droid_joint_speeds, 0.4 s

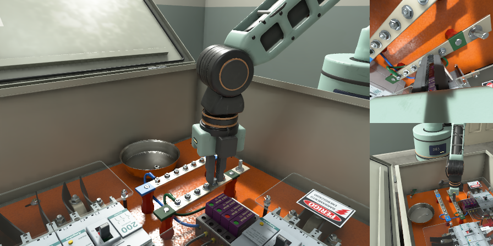R joints -9 73 -27 64 34 50 90, 718 -60 693, 0 0 -100, -92 39 0, 9. Torso joints 91. Camera 1042 218 1005, -61 -69 -39, -76 65 2

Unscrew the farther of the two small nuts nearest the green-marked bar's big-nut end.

[0.19, -0.06, 0.38, -0.01, -0.48, -0.08, -1.65, 0.92, 0.000]
